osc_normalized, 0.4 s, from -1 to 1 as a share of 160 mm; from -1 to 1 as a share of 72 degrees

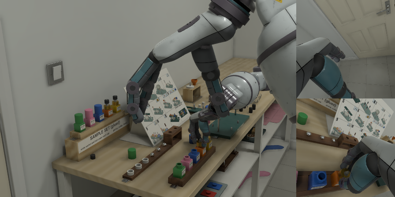R 574 -399 88, -3 -9 -100, 49 -87 6, 22, tips 21 35 153, 34 78 154, 9 79 155. L 699 398 518, 0 0 -100, -100 0 0, 119, tips 21 14 152, 30 -130 154, 6 -130 154. Base. Camera 731 994 733, 4 -95 -31, -100 -3 -3

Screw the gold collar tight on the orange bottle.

[0.000, 0.000, 0.000, 0.000, 0.001, -0.004, 0.56, -0.007, -0.051, 0.007, 0.005, 0.036, 0.008, 0.000, 0.040, 0.011, 0.000, 0.000, 0.000, 0.000, 0.000, 0.000, -1.00, 0.000, 0.000, 0.000, 0.000, 0.000, 0.000, 0.000, 0.000, 0.000, 0.000, 0.000, 0.000]
